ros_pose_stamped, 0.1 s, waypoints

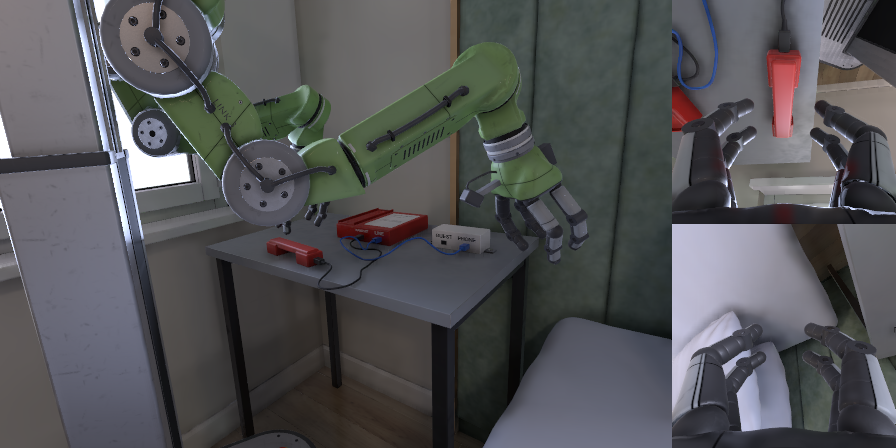R 490 -284 831, 41 -9 -91, 20 98 0, 46, tips 19 -31 147, 18 31 146, -18 31 147, -18 -31 147. L 253 163 816, -7 28 -96, -96 -28 -1, 67, tips 19 42 147, 18 -42 146, -18 -42 147, -18 41 147. Base. Camera -4 -654 1007, 38 89 -23, 91 -41 -7
right_pose: {position: {x: 0.4902, y: -0.2843, z: 0.8308}, orientation: {x: 0.100, y: 0.971, z: -0.023, w: 0.216}}
right_gripper: {position: 0.0458}
right_thumb: {thumb_x: 0.0187, thumb_y: -0.0312, thumb_z: 0.1468}
right_index: {index_x: 0.0184, index_y: 0.0307, index_z: 0.1463}
right_middle: {middle_x: -0.0184, middle_y: 0.0308, middle_z: 0.1466}
right_ring: {ring_x: -0.0184, ring_y: -0.0307, ring_z: 0.1468}
left_pose: {position: {x: 0.2530, y: 0.1633, z: 0.8163}, orientation: {x: -0.790, y: 0.595, z: 0.115, w: 0.090}}
left_gripper: {position: 0.0672}
left_thumb: {thumb_x: 0.0187, thumb_y: 0.0416, thumb_z: 0.1465}
left_index: {index_x: 0.0184, index_y: -0.0416, index_z: 0.1465}
left_middle: {middle_x: -0.0184, middle_y: -0.0416, middle_z: 0.1468}
left_ring: {ring_x: -0.0184, ring_y: 0.0414, ring_z: 0.1469}
base: {forward: 0.0000, left: 0.0000, turn_left: 0.000}

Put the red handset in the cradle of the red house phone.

right_pose: {position: {x: 0.4909, y: -0.2845, z: 0.8310}, orientation: {x: 0.100, y: 0.971, z: -0.023, w: 0.216}}
right_gripper: {position: 0.0447}
right_thumb: {thumb_x: 0.0187, thumb_y: -0.0318, thumb_z: 0.1471}
right_index: {index_x: 0.0184, index_y: 0.0302, index_z: 0.1464}
right_middle: {middle_x: -0.0184, middle_y: 0.0302, middle_z: 0.1466}
right_ring: {ring_x: -0.0184, ring_y: -0.0305, ring_z: 0.1468}
left_pose: {position: {x: 0.2530, y: 0.1633, z: 0.8103}, orientation: {x: -0.787, y: 0.600, z: 0.110, w: 0.088}}
left_gripper: {position: 0.0615}
left_thumb: {thumb_x: 0.0187, thumb_y: 0.0366, thumb_z: 0.1465}
left_index: {index_x: 0.0184, index_y: -0.0366, index_z: 0.1465}
left_middle: {middle_x: -0.0184, middle_y: -0.0366, middle_z: 0.1468}
left_ring: {ring_x: -0.0184, ring_y: 0.0364, ring_z: 0.1469}
base: {forward: 0.0000, left: 0.0000, turn_left: -0.001}
